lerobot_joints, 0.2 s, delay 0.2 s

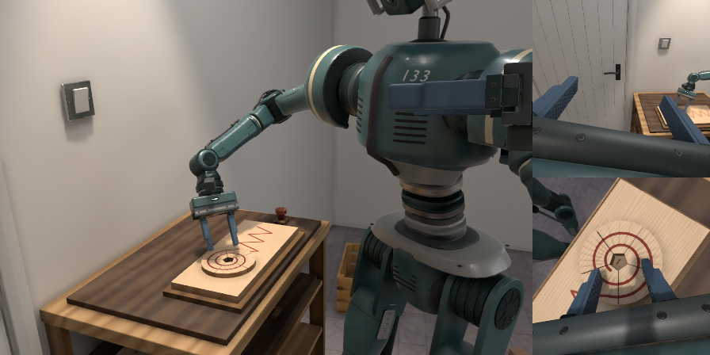R joints -23 75 -2 109 101 -60 103, 318 -335 95, 6 54 -84, 99 -12 -1, 53. L joints 30 35 38 119 -74 94 -30, 387 306 520, 55 -84 -7, -83 -52 -21, 110. Torso joints 483. Base. Camera 728 615 591, -47 -83 -31, -86 50 -3
{"right_j1.pos": -23.1, "right_j2.pos": 74.7, "right_j3.pos": -2.4, "right_j4.pos": 109.3, "right_j5.pos": 101.2, "right_j6.pos": -59.8, "right_j7.pos": 102.7, "right_grip.pos": 48, "left_j1.pos": 30.2, "left_j2.pos": 35.0, "left_j3.pos": 37.5, "left_j4.pos": 118.8, "left_j5.pos": -74.2, "left_j6.pos": 93.7, "left_j7.pos": -29.6, "left_grip.pos": 100, "t1.pos": 483.2, "forward.pos": 0.0, "left.pos": 0.0, "turn_left.pos": 0.0}

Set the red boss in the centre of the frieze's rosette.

{"right_j1.pos": -48.7, "right_j2.pos": 65.5, "right_j3.pos": 24.6, "right_j4.pos": 114.1, "right_j5.pos": 98.0, "right_j6.pos": -61.7, "right_j7.pos": 103.7, "right_grip.pos": 48, "left_j1.pos": 30.2, "left_j2.pos": 35.1, "left_j3.pos": 37.5, "left_j4.pos": 118.7, "left_j5.pos": -74.3, "left_j6.pos": 93.7, "left_j7.pos": -29.5, "left_grip.pos": 100, "t1.pos": 482.9, "forward.pos": 0.1, "left.pos": 0.1, "turn_left.pos": 0.0}
